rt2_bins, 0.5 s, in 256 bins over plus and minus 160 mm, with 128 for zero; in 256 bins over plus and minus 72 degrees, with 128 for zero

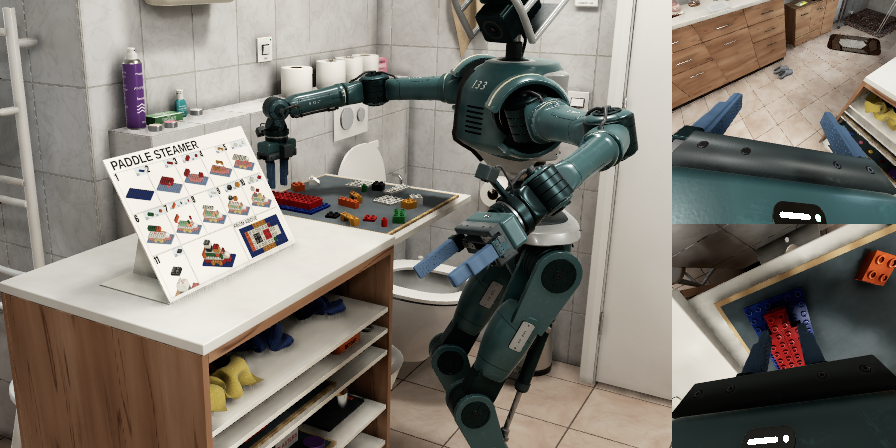R 596 -294 942, 0 0 -100, -69 -73 0, 37. L 356 838 1098, 82 33 -47, 23 -94 -25, 110. Base. Camera 570 1891 1506, -6 -95 -30, -100 6 0

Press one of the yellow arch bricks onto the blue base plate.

0 63 129 135 127 127 45 114 128 128 128 128 128 128 0 128 128 128
